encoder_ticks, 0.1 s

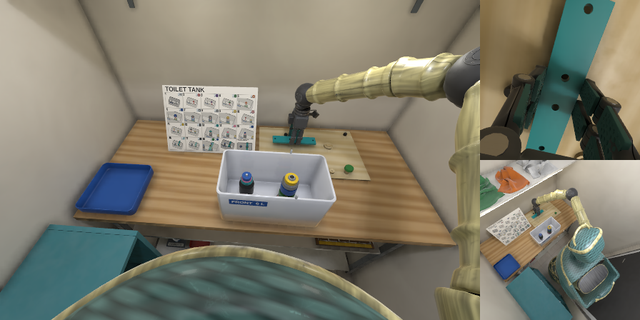R joints 108 13 43 76 122 56 125, 877 -51 53, 1 0 -100, -98 -19 0, 43. Torso joints 677. Base. Camera 126 20 703, 63 17 -75, 26 -97 0
3276,2201,2536,2916,3435,2685,3465,43,677,0,0,2048

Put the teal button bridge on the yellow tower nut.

3312,2213,2548,2942,3442,2708,3455,31,678,0,0,2048
